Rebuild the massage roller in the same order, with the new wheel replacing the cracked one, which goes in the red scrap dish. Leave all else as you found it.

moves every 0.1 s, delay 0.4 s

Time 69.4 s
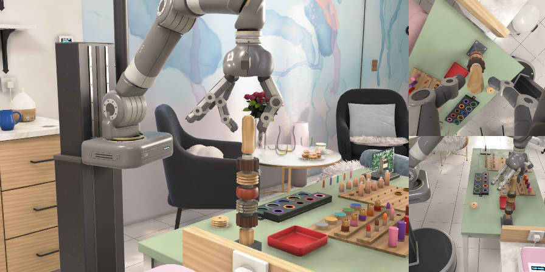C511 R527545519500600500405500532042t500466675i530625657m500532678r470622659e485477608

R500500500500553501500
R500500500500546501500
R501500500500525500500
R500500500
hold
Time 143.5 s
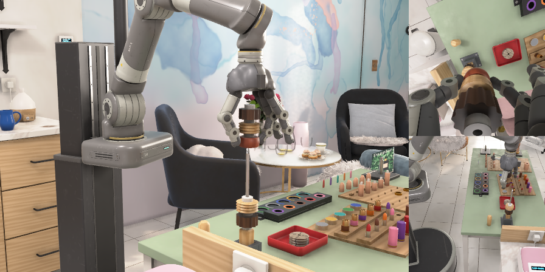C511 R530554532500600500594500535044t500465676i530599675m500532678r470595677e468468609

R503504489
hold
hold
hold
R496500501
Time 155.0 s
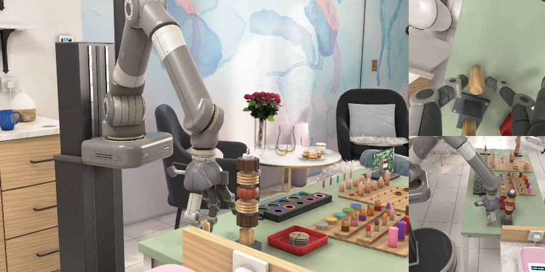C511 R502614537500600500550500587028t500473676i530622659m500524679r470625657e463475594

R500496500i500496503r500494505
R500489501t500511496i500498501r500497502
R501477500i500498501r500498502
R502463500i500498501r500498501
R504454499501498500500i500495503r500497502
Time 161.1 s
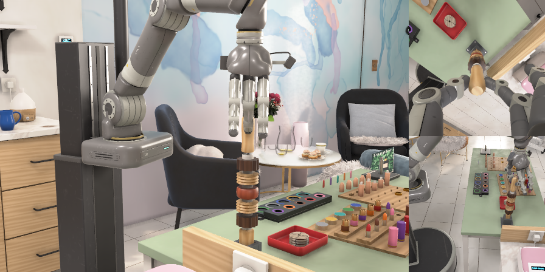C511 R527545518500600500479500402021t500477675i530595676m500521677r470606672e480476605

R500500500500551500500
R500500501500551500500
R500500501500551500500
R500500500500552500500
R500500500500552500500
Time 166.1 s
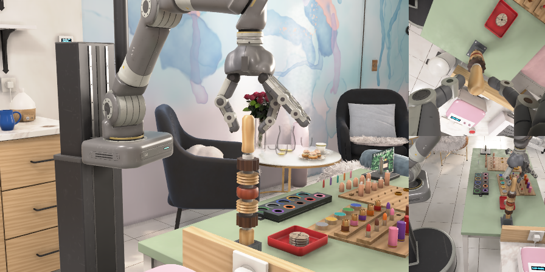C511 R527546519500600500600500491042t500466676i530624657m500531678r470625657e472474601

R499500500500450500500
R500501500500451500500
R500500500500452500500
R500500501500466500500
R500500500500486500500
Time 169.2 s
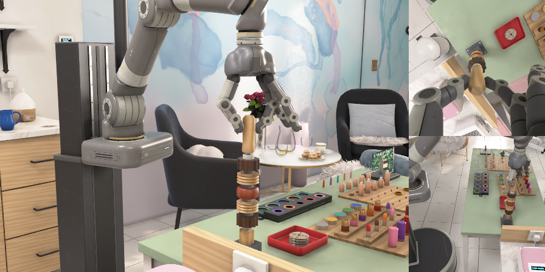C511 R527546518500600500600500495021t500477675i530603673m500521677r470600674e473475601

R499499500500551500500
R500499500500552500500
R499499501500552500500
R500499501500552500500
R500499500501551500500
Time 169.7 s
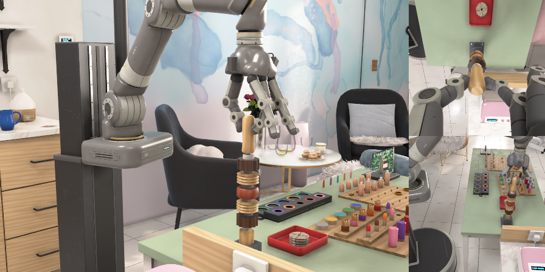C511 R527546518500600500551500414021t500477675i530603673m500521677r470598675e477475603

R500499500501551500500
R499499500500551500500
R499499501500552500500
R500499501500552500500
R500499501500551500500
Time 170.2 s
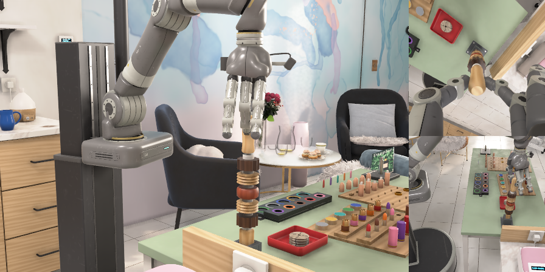C511 R527546518500600500465500406021t500477675i530603673m500521677r470598675e481476605

R500499501500551500500
R500499501500551500500
R500499500500551500500
R500499500500552500500
R500499500500551500500
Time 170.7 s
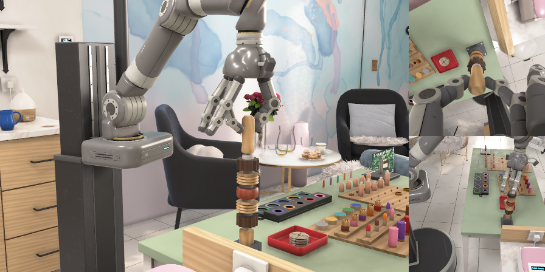C511 R527546518500600500403500478021t500477675i530603673m500521677r470598675e486478608

R500499501500551500500
R500499500500551500500
R500499500499551500500
R500499500499551500500
R500499501500538500500
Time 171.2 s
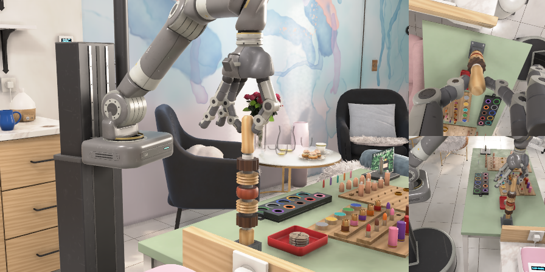C511 R527546519500600501435500576021t500477675i530603673m500521677r470598675e494482611

R499499500500517500500
hold
hold
hold
hold
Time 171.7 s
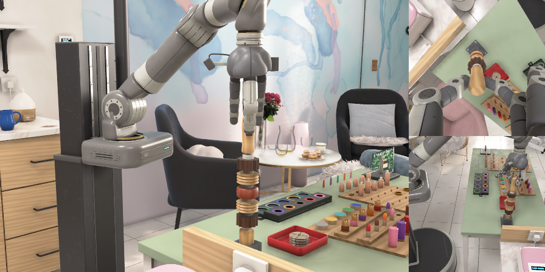C511 R527546519500600500510500600021t500477675i530603673m500521677r470598675e500486613

hold
R500498501
hold
R500498500
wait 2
R500499500500502500500t500526489i500503498m500461480r500499500e504504501
R500498500500504500500t500508497i500501499m500487496r500499500e507506502
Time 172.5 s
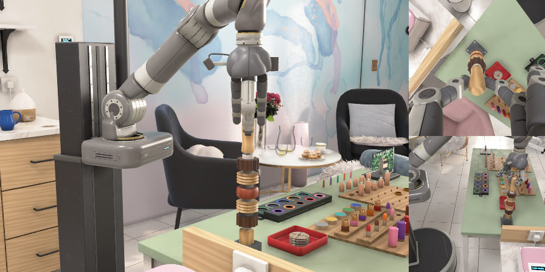C511 R527546519500600500513500599021t500477675i530603673m500521677r470598675e500486613

Rt500499500i500501500m500501500r500501500
Rt500498500m500502500r500501500
Rt500497500m500503500
R499500500500496500500t500496500i500503498m500503500r500501499
R500501500500478500500t500492500i500512492m500507500r500514492
R499500500500459500500i500513491r500516490
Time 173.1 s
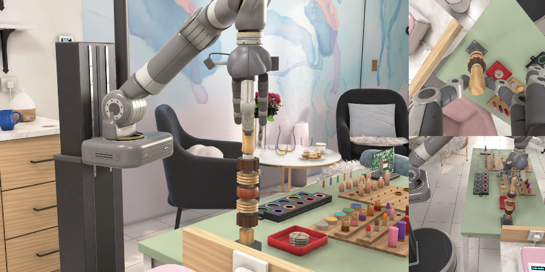C511 R527546519500600500516500599025t500475675i530601674m500523678r470598675e502488613

R499499500500450500500i500512492r500516490
R500499500500448500500i500509493r500511492
R500500500500448500500i500508493r500511491
R500500500500448499500i500505496
R500500500500449499500i500505496
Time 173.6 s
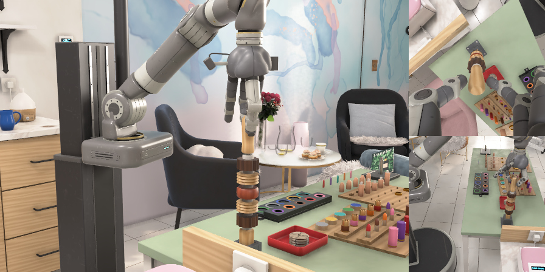C511 R527546519500600500483500599038t500468675i530611668m500529678r470608670e499485613

R500499500500449500500i500505496r500505496
R500499500500449500500i500504496
R500500499500449500500r500505496
R500500499500448499500i500503497
R500500500500448499500i500503497
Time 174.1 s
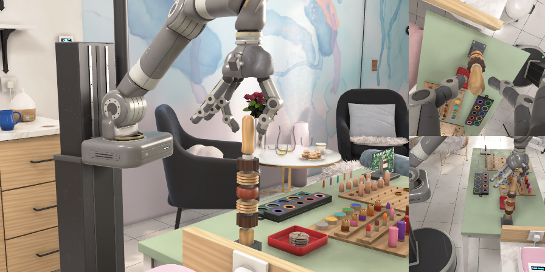C511 R527546519500600500408500539042t500466675i530620661m500531678r470620662e491480610

R500500500500449500500
R500499500500449500500r500502498
R501500500500449500500
R500500500500449500500i500503497
R500500500500448500500
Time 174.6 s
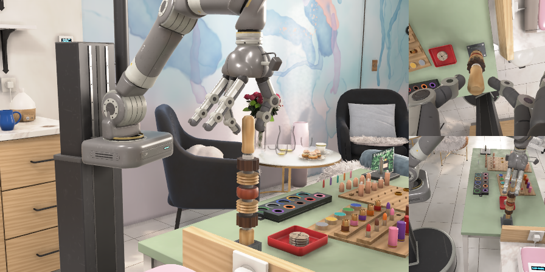C511 R527546518500600500417500444042t500466675i530621660m500531678r470623658e485477608

R500499500500448500500
R500499500500449500500i500503497
R501500500500449500500
R500501500501449500500i500503497
R500500501501449500500i500507494
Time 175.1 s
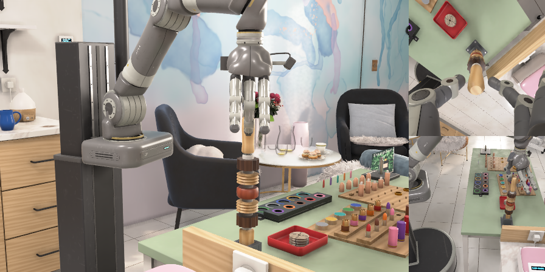C511 R527546518500600500501500400042t500466675i530619662m500531678r470623659e480475605

R500500501500448500500i500507494
R500500501500448500500
R500500500500449500500
R500500500500449500500
R500499501500449500500
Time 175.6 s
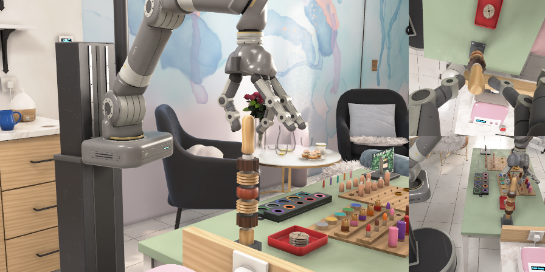C511 R527546518500600500584500446042t500466675i530618663m500531678r470623659e475475602

R500499501500449500500
R500500500500449500500
R500500500500450500500
R499500500500451500500
R499500500500453500500
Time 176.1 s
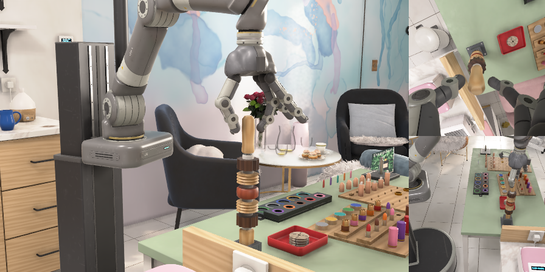C511 R527546519500600500591500541042t500466675i530625657m500531678r470623659e471474600

R500500500500468500500
R500500500500488500500
hold
R500500500
hold
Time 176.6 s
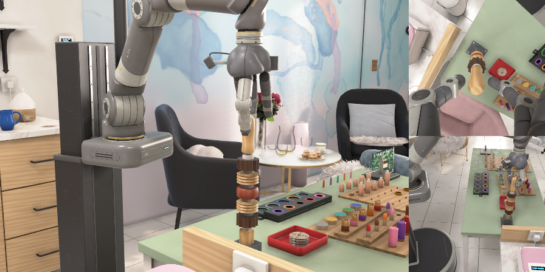C511 R527545519500600500513500599042t500466675i530625657m500531678r470623659e467474597

R500500500500500500500
Rt500506500m500494500r500502498
Rt500511500m500489500
Rt500511500m500489500
Rt500506498i500499501m500490497r500501499
Rt500519493i500496503m500471487r500499501
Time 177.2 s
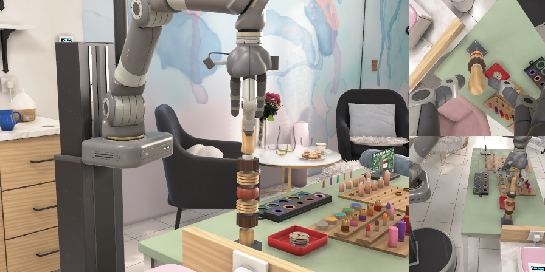C511 R527545519500600500508500600041t500467675i530625657m500531678r470623659e467474597

Rt500532485i500493506m500453472r500496504
R500499500500508500500t500537480i500492507m500447465r500492506
R500499500500527500500t500538480i500492506m500447465r500491507
R500499500500543500500i500492506r500492506
R500499500500550500500i500492506r500492505
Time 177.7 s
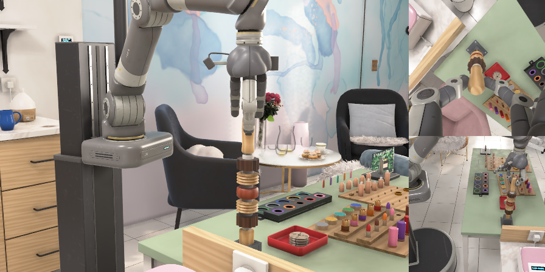C511 R527546519500600500509500600023t500475675i530622659m500521677r470621660e467474597

R501499500500551500500i500492505r500494504
R500499500500551500500t500536481i500493505r500495503
R500499500500551500500i500497502r500494504
R500499500500551500500i500497502r500495503
R500499500500551501500i500501499
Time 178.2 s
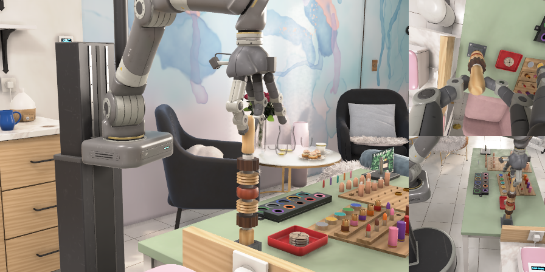C511 R527546519500600500575500566021t500477674i530610669m500521677r470608670e470474599

R500499500500552501500
R500499500500552500500
R499499500500551500500
R499499500500551500500
R500499500500552500500
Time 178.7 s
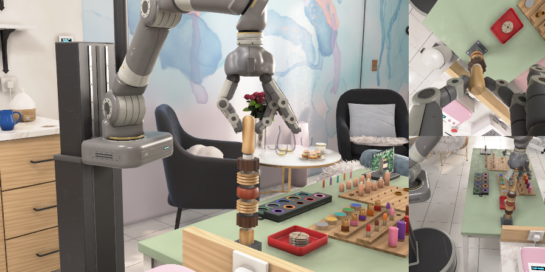C511 R527546518500600500599500484021t500477674i530603674m500521677r470602674e473475601

R499499500500552501500r500499500
R500499500500551501500
R500499500500551500500
R499499501500551500500r500497501
R499499501500551500500r500496502
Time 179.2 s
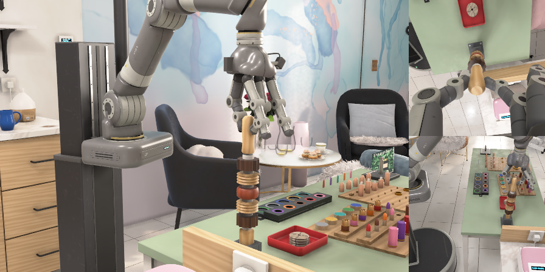C511 R527546518500600500531500405021t500477674i530603674m500521677r470602674e478475604

R500499500500551500500
R500499500500552500500r500496502
R499499501500552500500
R499499501500551500500
R500499501500551500500
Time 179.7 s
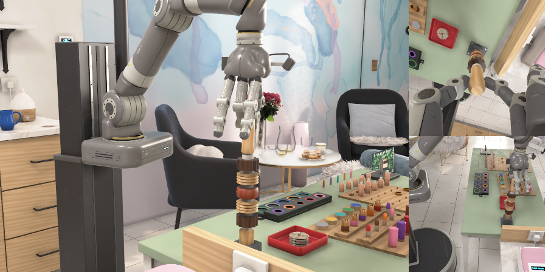C511 R527546518500600500446500416021t500477674i530603674m500521677r470598675e482476606

R500499500500551500500
R500499501500551500500
R500499501500552500500
R500499501500552500500
R500499500500551500500
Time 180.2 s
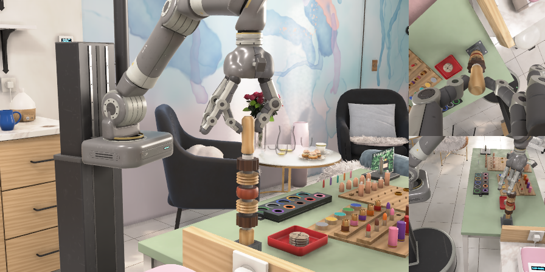C511 R527546518500600500400500499021t500477674i530603674m500521677r470595676e487478609

R500499500500551500500
R500499500500551500500
R500499501500551500500e517514505
R500499500500545501500
R500499500500525501500
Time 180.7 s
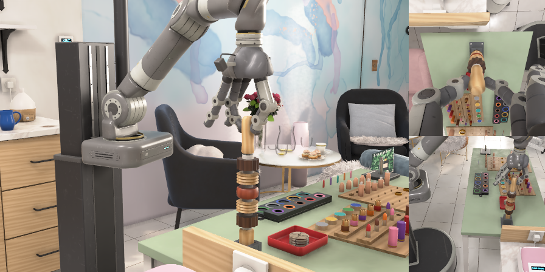C511 R527546519500600500444500583021t500477674i530603674m500521677r470595676e494482612

R500499500500507500500
hold
hold
R500499500499501500500t500525489i500503498m500462481
R499499500499503500500t500506498i500501499m500490497
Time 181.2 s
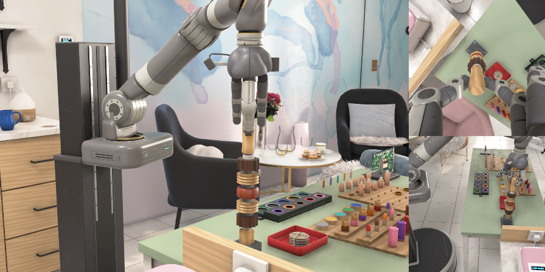C511 R527546519500600501513499599021t500477674i530603674m500521677r470595676e502488613

R499499500500503500500t500499500i500501500m500501500
Rt500498500m500502500
Rt500497500m500503500
R500500501500496500500t500495500i500504498m500505500r500504498
R500500501500478500500t500492500i500512492m500507500r500516491
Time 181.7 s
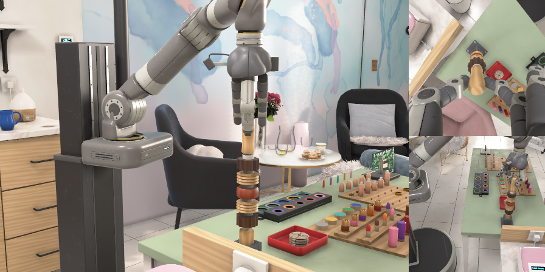C511 R527546519500600500516500599023t500476675i530601675m500522677r470595676e502488614

R500500500500458500500t500493501i500516489r500522486
R499499500500450500500t500496501i500511492m500504501r500522486
R499499500500448500500i500506495r500515489
R500500500500448500500i500507494r500509493
R500500499500449500500i500507494
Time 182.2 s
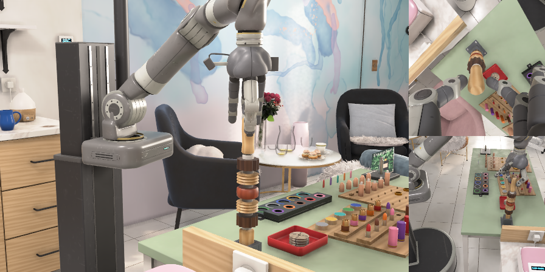C511 R527546519500600500493500600036t500469675i530608670m500529677r470603672e501487613

R500500499500449499500i500507494r500505496
R500500500500448499500
R500499500500449500500r500503497
R500500500500449500500
R500500500500449500500
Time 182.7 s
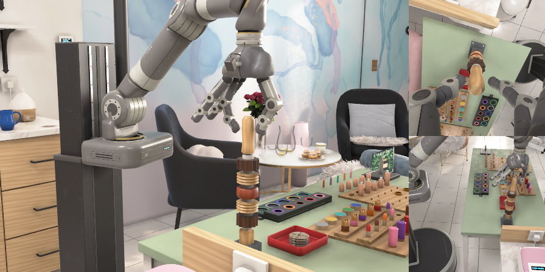C511 R527546519500600500413500549042t500466676i530622659m500532678r470621660e493481611

R500499500500448500500
R500499499500448500500
R500500499500449499500
R500500500501449499500
R500500501500449500500
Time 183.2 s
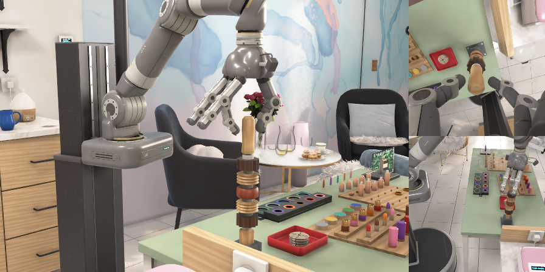C511 R527546518500600500417500444042t500466676i530625657m500532678r470625657e485477608

R501500500500449500500
R501500500500448500500
R500500500500448500500
R500500500500449500500
R500499500500449500500
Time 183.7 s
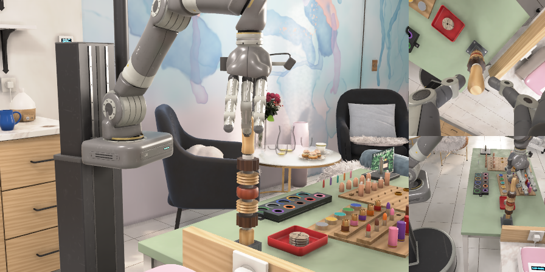C511 R527546518500600500491500400042t500466676i530625657m500532678r470625657e480476605

R500500500500449500500
R500500501500449500500
R500500501500448500500
R500500500500448500500
R500500500500449500500
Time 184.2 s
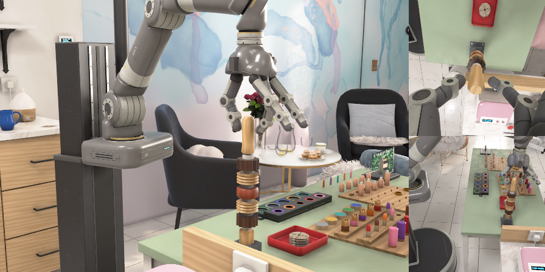C511 R527546518500600500579500438042t500466676i530625657m500532678r470625657e476475603

R500499501500449500500
R500499501500449500500
R499500500500450500500
R500501500500450500500
R500500500500451500500
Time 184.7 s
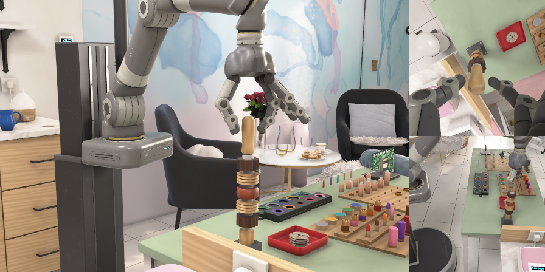C511 R527546519500600500591500541042t500466676i530625657m500532678r470625657e471475600

R499500500500453500500
R500500500500468500500
R500500500500488500500
hold
hold
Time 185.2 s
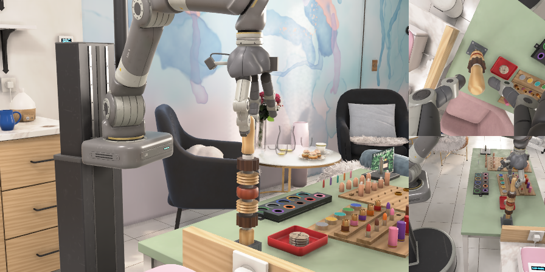C511 R527546519500600500528500596042t500466676i530625657m500532678r470625657e468475598

R500500500500500500500
R500500500
Rt500507500m500493500
Rt500504500m500496499
Rt500514496i500497503m500479493r500496504
Rt500505500i500500499m500495500r500500501
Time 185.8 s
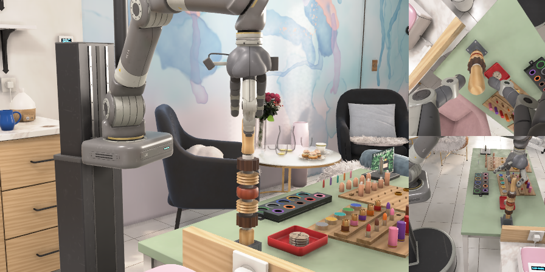C511 R527546519500600500508500600042t500466676i530625657m500532678r470625657e467475597

Rt500504500i500500499m500498501
Rt500510497i500499501m500486496r500499500
Rt500525490i500495504m500462481r500496503
Rt500537480i500492506m500447464r500493506
R500500500500508500500t500536481i500492506m500448465r500493505
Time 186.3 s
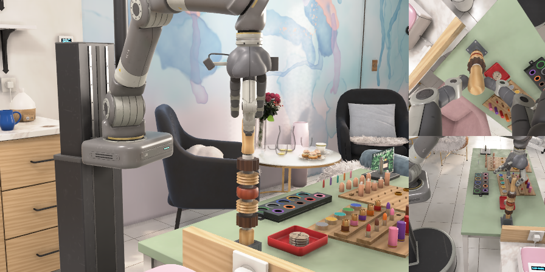C511 R527546519500600500508500600026t500474675i530623658m500523678r470624658e467475597

R500499500500528500500t500537480i500492506m500447464r500494504
R500499500500544500500t500537481i500492505m500447465r500495504
R501499500500550500500i500492505r500492505
R500499500500550500500i500492505r500492505
R500499500500550500500i500492505r500495503
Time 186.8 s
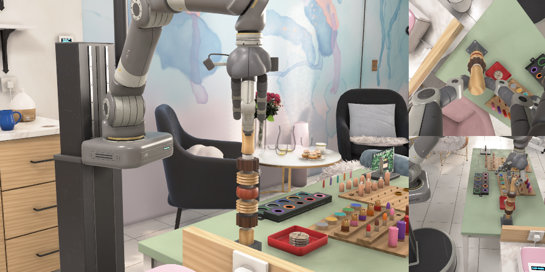C511 R527546519500600500519500598021t500476674i530616664m500521676r470614666e467475597

R500499500500551501500t500536481i500492504r500495503
R500499500500551501500i500492504r500496502
R500499500500550500500i500493504
R500499500500550500500
R500499500500550500500i500496502r500497501
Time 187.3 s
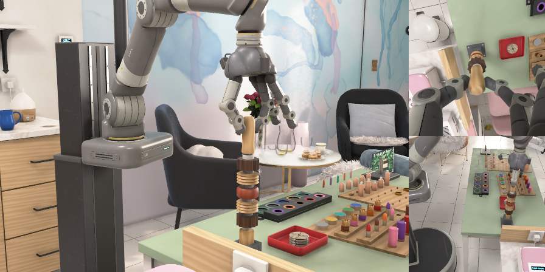C511 R527546519500600500591500542021t500477674i530604671m500521677r470605672e470475599

R500499500500550500500
R499499500500550500500m500446464r500497501
R499499500500550501500r500496501
R500499500500550501500
R500499500500551500500
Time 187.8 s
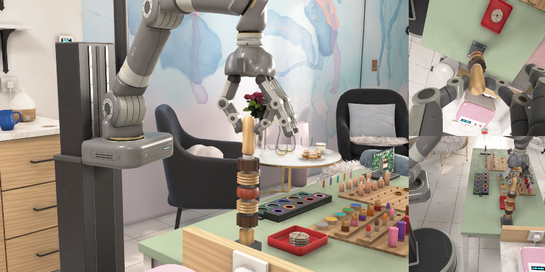C511 R527546518500600500581500441021t500477674i530595676m500521677r470598675e475475602

R499499500500551500500
R499499501500550500500
R500499501500550500500
R499499501500550500500
R499499500500550500500
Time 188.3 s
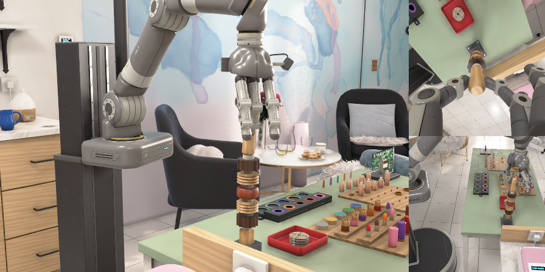C511 R527546518500600500506500400021t500477674i530594676m500521677r470594676e479476604

R500499500500550500500
R500499500500550500500
R500499501500550500500
R500499501500551500500
R500499501500550500500
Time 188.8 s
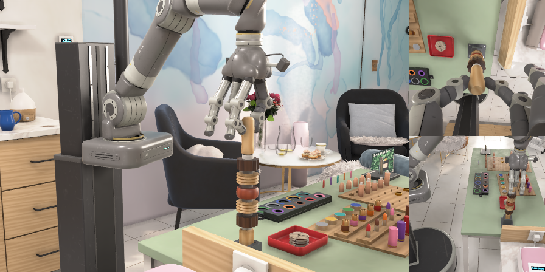C511 R527546518500600500422500438021t500477674i530594676m500521677r470594676e483477607

R500499501500550500500
R499499500500550500500
R500499500500550500500
R500499500500550500500
R500499501500548500500
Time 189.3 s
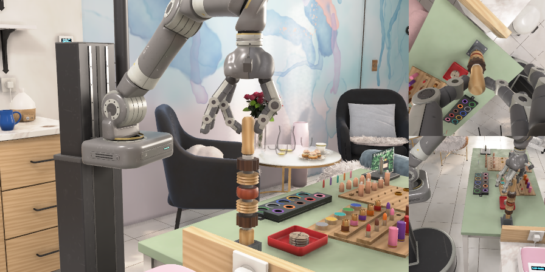C511 R527546519500600500408500539021t500477674i530594676m500521677r470594676e490480610

R500499501500542500500
R500499500500534500500
R500499500500527500500
R500499500500523500500
R500499500500519500500e510508503
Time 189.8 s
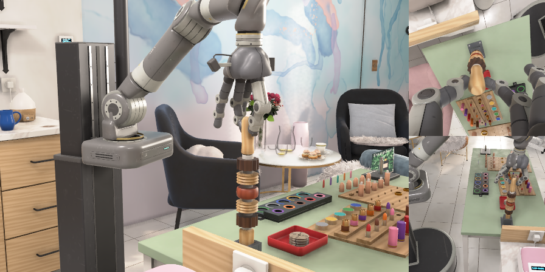C511 R527546519500600500474500596021t500477674i530594676m500521677r470594676e497484613

R500499500500514500500
R500499501500508500500
hold
hold
Rt500531486m500452471
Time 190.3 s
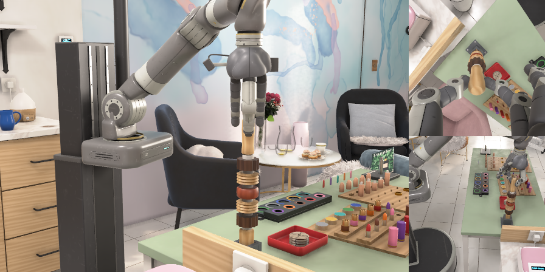C511 R527546519501600500512499599021t500477674i530594676m500521676r470594676e501487613

Rt500514495m500478491
Rt500499500m500500501
Rt500498500m500501500
Rt500497500m500503500
Rt500497499m500503499
Rt500489500i500513494m500512500r500512494
Rt500483501i500517491m500516501r500520489
